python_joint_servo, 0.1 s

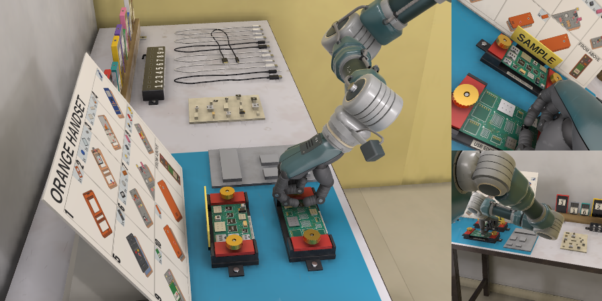R joints 43 26 -78 114 10 -93 84, 447 23 28, 1 1 -100, 100 -10 1, 0, tips 18 35 106, 19 56 108, 7 44 70, -10 41 62, -22 40 56. Torso joints 707. Base. Camera 631 740 616, -7 -84 -54, -100 9 -2
arm.servo_j([0.746, 0.449, -1.366, 1.998, 0.166, -1.627, 1.463])
arm.gripper.move(0.000)
arm.move_thumb(0.018, 0.035, 0.106)
arm.move_index(0.019, 0.056, 0.108)
arm.move_middle(0.007, 0.044, 0.070)
arm.move_ring(-0.010, 0.041, 0.062)
arm.move_little(-0.022, 0.040, 0.056)
torso.move(0.707)
base.move(0.000, 0.000, 0.000)

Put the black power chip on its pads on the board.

arm.servo_j([0.739, 0.447, -1.367, 1.991, 0.160, -1.625, 1.470])
arm.move_thumb(0.018, 0.036, 0.105)
arm.move_index(0.020, 0.053, 0.106)
arm.move_little(-0.021, 0.040, 0.057)
